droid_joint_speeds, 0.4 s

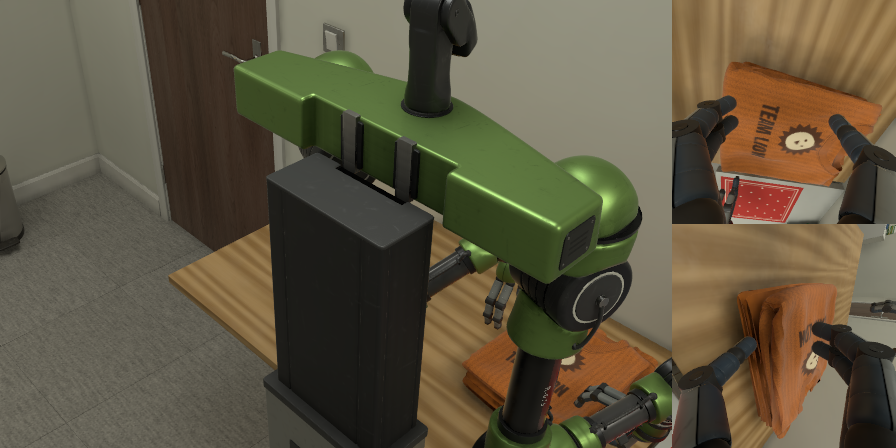R joints 18 -11 113 12 -104 -106, 373 -184 898, -1 79 -62, -2 62 79, 60, tips 0 -39 146, 12 37 146, -12 38 146. L joints -26 -4 123 -21 -84 -151, 447 86 967, 0 1 -100, 99 14 0, 100, tips 0 59 146, 12 -58 147, -12 -58 146. Torso joints 695. Base. Camera -716 -625 2109, 56 60 -58, 73 -68 0

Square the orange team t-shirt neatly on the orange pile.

[0.00, -0.02, -0.01, 0.00, 0.03, 0.00, 0.52, 0.000, 0.000, 0.000, 0.000, 0.000, 0.000, 0.000, 0.000, 0.000, 0.00, 0.00, 0.00, 0.00, 0.00, 0.00, 0.20, 0.000, 0.000, 0.000, 0.000, 0.000, 0.000, 0.000, 0.000, 0.000, 0.000, 0.000, 0.000, 0.000]
